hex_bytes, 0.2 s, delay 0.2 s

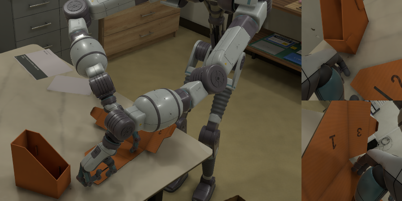R -49 1130 1476, -11 96 -25, 89 -2 -46, 104, tips 21 -4 153, 30 120 154, 6 120 154. L -115 1132 1250, 19 98 10, 86 -22 47, 35, tips 23 -20 139, 23 -97 141, 8 -55 93. Base. Camera 1153, 3 53 85, 100 -6 0

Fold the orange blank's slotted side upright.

80080080080080080040880080080080080080080080080083585981E800800800B4A800800800800800800800800800800800800
